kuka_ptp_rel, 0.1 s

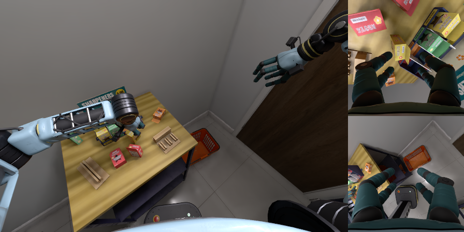R joints 105 78 -86 88 -77 82 -66, 531 -418 290, 39 25 -88, -14 -93 -33, 44, tips 19 -30 131, 19 30 132, -19 30 131, -19 -30 131. L joints 71 41 -80 118 53 -100 -46, 471 157 113, 35 22 -91, 40 84 36, 53, tips 19 34 131, 19 -35 131, -19 -35 131, -19 35 131. Torso joints 729. Base. Camera 130 -10 575, 64 -7 -77, -10 -99 0

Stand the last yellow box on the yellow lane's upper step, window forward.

R: GRIP(45.0)
L: PTP_REL {A1 -0.85, A2 0.03, A3 -0.74, A4 -0.44, A5 -1.13, A6 1.03, A7 0.16}
L: GRIP(44.1)
L: SET_thumb({thumb_x 0.0, thumb_y -1.4, thumb_z 0.0})
L: SET_index({index_x 0.0, index_y 1.2, index_z 0.0})
L: SET_middle({middle_x 0.0, middle_y 1.2, middle_z 0.0})
L: SET_ring({ring_x 0.0, ring_y -1.2, ring_z 0.0})
